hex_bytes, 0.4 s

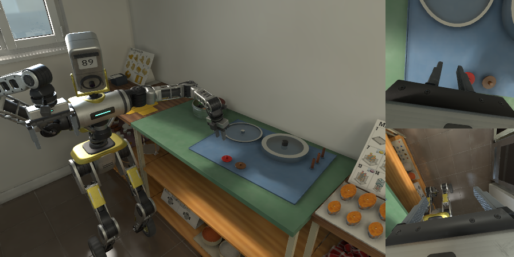R -459 439 744, 0 100 0, -77 0 -64, 110. L 122 726 1197, 19 97 18, 68 0 -73, 34. Base. Camera 1641, -2 49 87, 100 4 0

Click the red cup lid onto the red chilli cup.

8008008008008008000005E0B608417DF87A888AFC800800800
